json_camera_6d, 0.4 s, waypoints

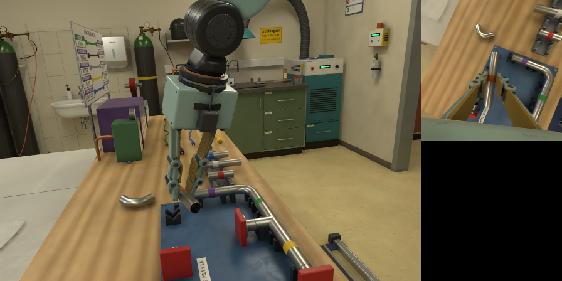R -62 104 644, -19 88 44, 90 -2 44, 25. Base. Camera 394, -6 -96 -29
{"arm": {"position": [-0.062, 0.104, 0.644], "rotation": [-0.390, -0.483, 0.784, 0.900, -0.021, 0.435], "gripper": 0.025}, "base": [0.000, 0.000, 0.000]}

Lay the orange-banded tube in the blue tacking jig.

{"arm": {"position": [-0.079, 0.125, 0.612], "rotation": [-0.154, -0.557, 0.816, 0.975, 0.050, 0.219], "gripper": 0.000}, "base": [0.000, 0.000, 0.000]}
